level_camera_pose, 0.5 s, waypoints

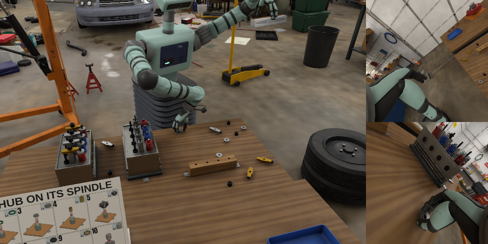R -14 819 1221, 0 100 1, -87 1 -50, 20, tips 13 23 104, 18 54 105, 3 57 105. L 406 298 1455, 0 100 0, -57 0 82, 81, tips 13 10 103, 18 -89 104, 3 -90 105. Base. Camera 834, 0 53 85, 100 1 0
R496705555500600501413501450020t500500500i500500500m500500500 L601575614500600500443500582081t500500500i500500500m500500500 B500500500

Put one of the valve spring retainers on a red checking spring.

R496701554500600501414500449005t501509498i500495499m500496499
